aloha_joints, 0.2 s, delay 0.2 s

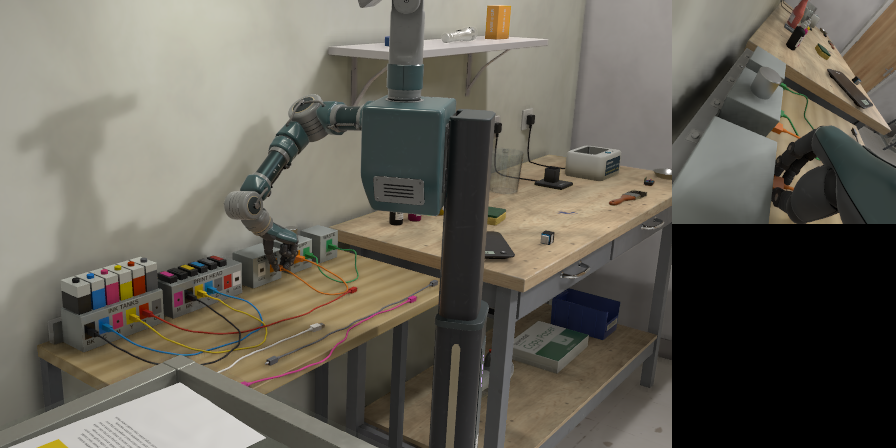R joints 85 30 -122 101 -90 97 21, 399 -182 52, 0 -11 -99, -59 -80 8, 8, tips 14 35 124, 24 58 126, 6 58 125, -10 43 56, -22 42 51. Torso joints 800. Base. Camera -288 1610 746, 28 -92 -29, -96 -29 2
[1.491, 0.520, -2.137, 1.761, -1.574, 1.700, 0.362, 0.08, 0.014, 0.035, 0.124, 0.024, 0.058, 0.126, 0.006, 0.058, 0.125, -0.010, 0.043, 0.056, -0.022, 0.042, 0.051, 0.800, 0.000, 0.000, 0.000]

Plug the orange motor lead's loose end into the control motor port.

[1.493, 0.519, -2.136, 1.743, -1.575, 1.701, 0.345, 0.00, 0.018, 0.061, 0.114, 0.021, 0.043, 0.120, 0.005, 0.045, 0.120, -0.011, 0.043, 0.056, -0.021, 0.041, 0.052, 0.800, 0.000, 0.000, 0.000]
